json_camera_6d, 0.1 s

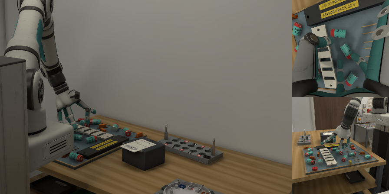R -273 113 1754, 42 90 13, -88 36 30, 59, tips 0 -38 146, 110 -36 132, 21 30 146, -22 30 146, -110 -36 132. Base. Camera 644, 4 -97 -26
{"arm": {"position": [-0.273, 0.113, 1.754], "rotation": [-0.220, 0.241, -0.945, -0.882, 0.365, 0.298], "gripper": 0.059, "thumb": [0.000, -0.038, 0.146], "index": [0.110, -0.036, 0.132], "middle": [0.021, 0.030, 0.146], "ring": [-0.022, 0.030, 0.146], "little": [-0.110, -0.036, 0.132]}, "base": [0.000, 0.000, 0.000]}

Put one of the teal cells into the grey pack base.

{"arm": {"position": [-0.278, 0.115, 1.755], "rotation": [-0.215, 0.241, -0.946, -0.880, 0.373, 0.295], "gripper": 0.062, "thumb": [0.000, -0.039, 0.147], "index": [0.113, -0.036, 0.129], "middle": [0.022, 0.031, 0.147], "ring": [-0.023, 0.032, 0.146], "little": [-0.114, -0.037, 0.128]}, "base": [0.000, 0.000, 0.000]}
